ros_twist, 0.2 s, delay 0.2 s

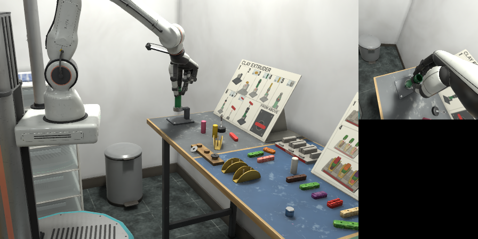R 536 162 146, -3 1 -100, 56 83 -1, 25, tips 20 43 176, 34 90 178, 8 89 178, -14 58 86, -30 57 77. Base. Camera 277 -1434 549, 15 94 -32, 99 -16 1

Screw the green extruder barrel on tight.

twist: {linear: {x: -0.002, y: -0.001, z: 0.000}, angular: {x: -0.01, y: 0.02, z: -0.79}}
gripper: {position: 0.011}
thumb: {thumb_x: 0.000, thumb_y: 0.000, thumb_z: 0.000}
index: {index_x: 0.000, index_y: 0.000, index_z: 0.000}
middle: {middle_x: 0.000, middle_y: 0.000, middle_z: 0.000}
ring: {ring_x: -0.002, ring_y: 0.001, ring_z: -0.005}
little: {little_x: -0.001, little_y: 0.003, little_z: -0.008}
cmd_vel: {linear: {x: 0.000, y: 0.000}, angular: {z: 0.00}}
